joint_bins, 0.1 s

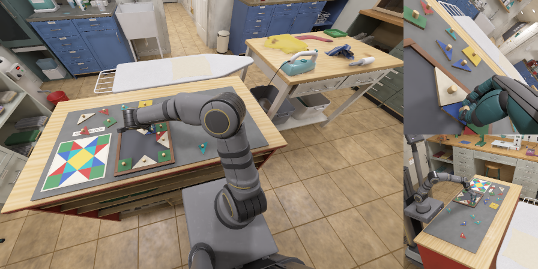R joints -5 30 47 98 -67 56 90, 473 280 42, 0 -1 -100, 99 -14 0, 7, tips 13 28 105, 18 48 106, 4 48 105. Torso joints 492. Base. Head -14 54. Camera 10 141 574, 56 -14 -81, -25 -97 0

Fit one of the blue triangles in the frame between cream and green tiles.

128 128 128 128 128 128 128 25 128 126 128 128 130 128 128 129 128 128 128 128 128 128 128
